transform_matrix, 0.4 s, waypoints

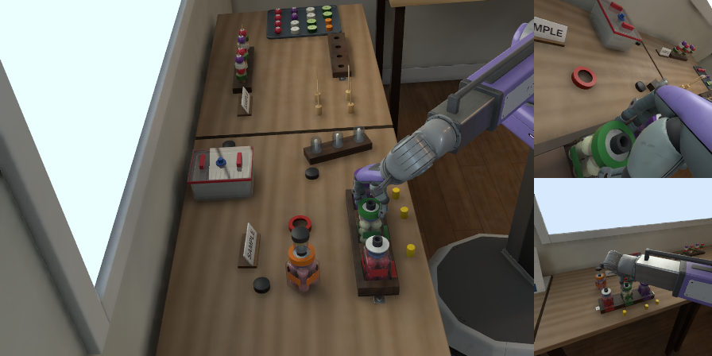R 627 145 119, -4 1 -100, 26 -96 -2, 52, tips 15 12 123, 25 80 123, 5 79 123, -7 29 64, -17 31 56. Base. Camera 1130 1054 1071, -21 -74 -64, -93 34 -9
matrix: 0.963 0.265 -0.042 0.627 0.265 -0.964 0.009 0.145 -0.038 -0.020 -0.999 0.119; gripper: 0.052; thumb: 0.015 0.012 0.123; index: 0.025 0.080 0.123; middle: 0.005 0.079 0.123; ring: -0.007 0.029 0.064; little: -0.017 0.031 0.056
base: 0.000 0.000 0.000

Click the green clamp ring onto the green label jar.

matrix: 0.964 0.264 -0.042 0.627 0.265 -0.964 0.009 0.145 -0.038 -0.020 -0.999 0.121; gripper: 0.060; thumb: 0.015 0.007 0.122; index: 0.025 0.086 0.123; middle: 0.005 0.085 0.123; ring: -0.008 0.029 0.066; little: -0.017 0.031 0.058
